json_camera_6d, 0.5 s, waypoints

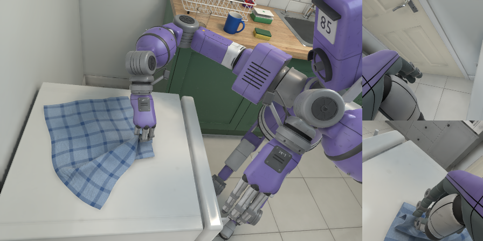R -116 46 777, -23 68 70, 27 73 -62, 0, tips 18 47 122, 24 58 125, 5 53 123, -10 43 55. L 128 148 524, -23 67 71, 59 -48 64, 96, tips 15 12 123, 21 -106 124, 4 -106 125, -13 -107 122. Camera 1510, 23 -67 -71
{"right": {"position": [-0.116, 0.046, 0.777], "rotation": [0.936, -0.045, 0.350, 0.269, 0.734, -0.623], "gripper": 0.000, "thumb": [0.018, 0.047, 0.122], "index": [0.024, 0.058, 0.125], "middle": [0.005, 0.053, 0.123], "ring": [-0.010, 0.043, 0.055]}, "left": {"position": [0.128, 0.148, 0.524], "rotation": [-0.773, -0.567, 0.285, 0.592, -0.484, 0.644], "gripper": 0.096, "thumb": [0.015, 0.012, 0.123], "index": [0.021, -0.106, 0.124], "middle": [0.004, -0.106, 0.125], "ring": [-0.013, -0.107, 0.122]}}

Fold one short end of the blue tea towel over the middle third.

{"right": {"position": [-0.130, 0.044, 0.810], "rotation": [0.937, -0.050, 0.345, 0.274, 0.718, -0.640], "gripper": 0.000, "thumb": [0.017, 0.057, 0.116], "index": [0.022, 0.048, 0.121], "middle": [0.006, 0.047, 0.120], "ring": [-0.010, 0.042, 0.056]}, "left": {"position": [0.128, 0.148, 0.524], "rotation": [-0.774, -0.566, 0.285, 0.591, -0.484, 0.645], "gripper": 0.096, "thumb": [0.015, 0.012, 0.123], "index": [0.021, -0.106, 0.124], "middle": [0.004, -0.106, 0.125], "ring": [-0.013, -0.107, 0.122]}}
